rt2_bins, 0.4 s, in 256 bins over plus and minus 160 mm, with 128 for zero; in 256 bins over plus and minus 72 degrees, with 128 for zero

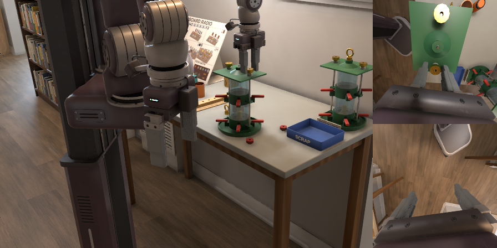R 190 -394 331, 0 0 -100, 34 94 0, 94. L 298 333 244, 0 0 -100, 77 63 0, 35. Base. Camera 345 -1055 686, -18 89 -42, 98 17 -6

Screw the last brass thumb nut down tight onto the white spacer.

0 128 128 128 128 128 128 0 128 128 128 128 128 213 160 128 128 128
